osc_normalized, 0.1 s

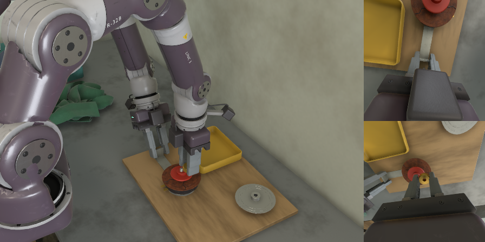R 427 -72 101, 0 1 -100, -4 -100 -1, 27. L 426 77 35, -2 -47 -88, -100 2 1, 26. Base. Camera 17 -720 786, 42 69 -59, 86 -51 1

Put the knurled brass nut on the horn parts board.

[0.016, -0.127, -0.053, 0.005, 0.000, -0.103, 1.00, 0.000, 0.000, 0.000, 0.000, 0.000, 0.000, 0.99, 0.000, 0.000, 0.000]
